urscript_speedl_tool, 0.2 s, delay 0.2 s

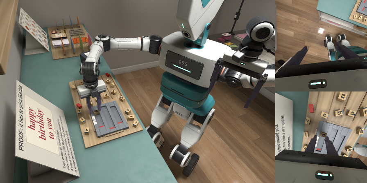R -196 711 706, 0 100 0, 86 0 51, 38. L 366 444 538, 0 100 0, -77 0 64, 128. Base. Camera 779, 3 63 77, 100 -5 0

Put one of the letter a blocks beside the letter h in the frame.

speedl(in_tool([-0.082, -0.154, 0.000, 0.03, 0.01, -1.67]), a=5) # right
rq_move(172) # right
speedl(in_tool([0.000, 0.000, 0.000, 0.00, 0.00, 0.00]), a=5) # left
rq_move(0) # left
set_base([0.000, 0.000, 0.00])
